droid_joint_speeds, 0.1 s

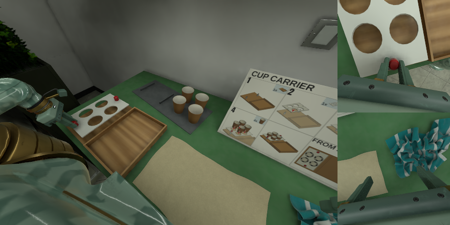R joints 85 67 -60 132 145 -133 113, 380 -283 176, 0 0 -100, 0 -100 0, 110. L joints 114 136 -103 109 123 -96 -27, 189 604 74, 25 -13 -96, -47 -88 0, 23. Torso joints 254. Base. Head 34 46. Camera 168 46 490, 57 39 -72, 56 -83 0

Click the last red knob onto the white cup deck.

[0.00, 0.01, 0.00, 0.01, 0.00, 0.00, 0.00, 0.00, -0.03, 0.03, 0.05, 0.00, 0.05, -0.03, -0.02, 0.70, 0.000, 0.000, 0.000, 0.00, 0.00, 0.00]
